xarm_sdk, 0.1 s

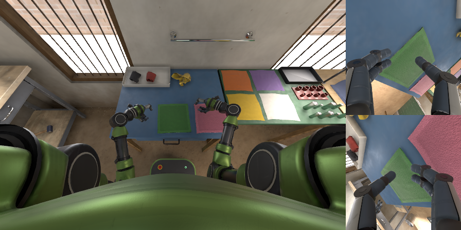R 521 -183 875, 37 49 -79, -48 -62 -61, 29, tips 0 -24 146, 12 22 147, -12 23 147. L 461 169 877, 36 -30 -88, 68 -57 47, 47, tips 0 32 145, 12 -32 146, -12 -31 146. Base. Head 0 63. Camera 95 0 1575, 45 0 -89, 0 -100 0
right.set_servo_cartesian([521.2, -182.6, 875.0, -142.1, 0.2, -37.7])
right.set_gripper_position(197)
right.move_thumb(0.0, -23.8, 145.6)
right.move_index(11.5, 22.5, 146.9)
right.move_middle(-11.5, 22.6, 146.7)
left.set_servo_cartesian([461.1, 168.6, 876.7, 152.1, 0.0, 50.0])
left.set_gripper_position(314)
left.move_thumb(0.0, 32.3, 145.4)
left.move_index(11.5, -31.6, 146.4)
left.move_middle(-11.5, -31.2, 146.3)
base.move(0.0, 0.0, 0.0)
head.move(0.0, 63.1)

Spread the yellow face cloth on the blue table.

right.set_servo_cartesian([520.7, -182.5, 875.1, -142.1, 0.2, -37.7])
right.move_thumb(0.0, -23.9, 145.5)
right.move_index(11.5, 22.2, 146.9)
right.move_middle(-11.5, 22.7, 146.7)
left.set_servo_cartesian([460.8, 168.6, 876.9, 152.2, 0.0, 50.0])
left.set_gripper_position(315)
left.move_thumb(0.0, 32.5, 145.5)
left.move_index(11.5, -31.8, 146.4)
left.move_middle(-11.5, -30.7, 146.3)
base.move(2.1, 0.0, 0.0)
head.move(0.1, 63.0)
